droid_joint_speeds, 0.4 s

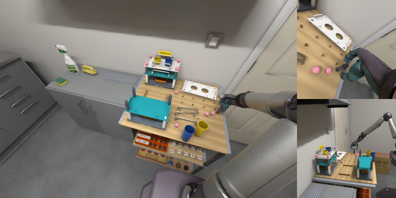R joints 32 32 13 99 29 15 -48, 600 -150 918, 3 0 -100, 100 0 3, 39, tips 15 18 125, 24 73 126, 7 72 126, -10 40 66, -21 39 60. Torso joints 634. Base. Camera 18 175 1518, 64 19 -75, 28 -96 0

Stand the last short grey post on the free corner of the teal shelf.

[0.02, 0.03, 0.03, 0.01, 0.01, -0.04, -0.03, 0.99, 0.000, 0.030, -0.001, 0.000, -0.020, 0.000, 0.000, -0.019, 0.001, 0.000, 0.000, 0.000, 0.000, 0.000, 0.000, 0.000, 0.000, 0.000, 0.000]
